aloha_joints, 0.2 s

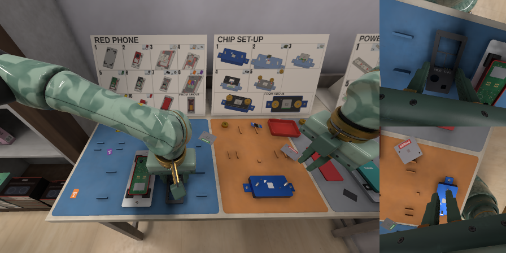R joints 97 73 -79 136 -125 118 88, 361 -288 114, 0 0 -100, -90 -43 0, 13. L joints 109 18 -111 122 112 -84 128, 360 42 22, 0 0 -100, -2 100 0, 48. Torso joints 266. Base. Head 0 48. Camera 176 0 447, 67 0 -74, 0 -100 0
[1.908, 0.319, -1.931, 2.124, 1.949, -1.458, 2.227, 0.43, 1.694, 1.271, -1.380, 2.376, -2.185, 2.058, 1.540, 0.12, 0.266, 0.000, 0.000, 0.000, 0.002, 0.832]

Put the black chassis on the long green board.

[1.941, 0.324, -1.915, 2.131, 1.993, -1.467, 2.222, 0.40, 1.694, 1.271, -1.380, 2.377, -2.185, 2.058, 1.541, 0.12, 0.266, 0.000, 0.000, 0.000, 0.003, 0.832]
